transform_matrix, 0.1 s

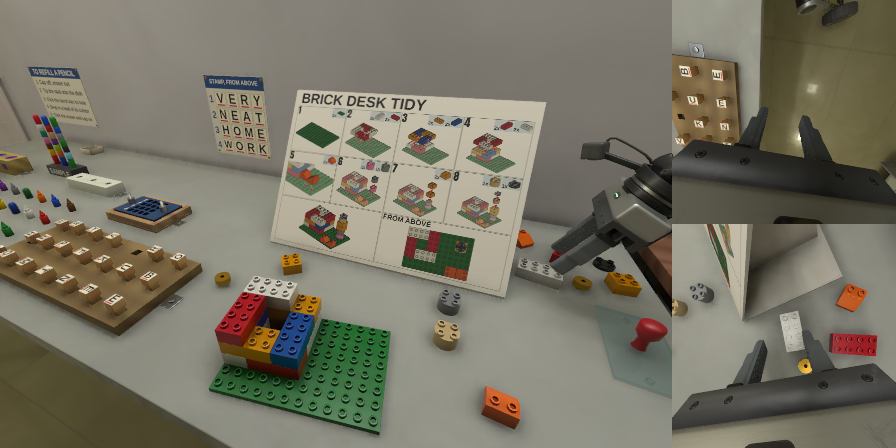R 510 -346 62, 24 39 -89, 84 -54 -1, 50. L 340 379 122, 0 0 -100, -87 50 0, 44. Base. Head 0 30. Camera 131 0 336, 87 0 -50, 0 -100 0
right matrix: 0.488 0.840 0.238 0.510 0.744 -0.543 0.389 -0.346 0.456 -0.013 -0.890 0.062; gripper: 0.050
left matrix: -0.499 -0.867 -0.003 0.340 -0.867 0.499 0.000 0.379 0.002 0.003 -1.000 0.122; gripper: 0.044
base: 0.000 0.000 0.000
head: 0.000 0.524

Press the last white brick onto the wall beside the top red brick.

right matrix: 0.491 0.835 0.249 0.519 0.744 -0.550 0.379 -0.351 0.454 -0.001 -0.891 0.050
left matrix: -0.499 -0.867 -0.004 0.340 -0.867 0.499 0.000 0.380 0.002 0.003 -1.000 0.122
head: -0.002 0.523
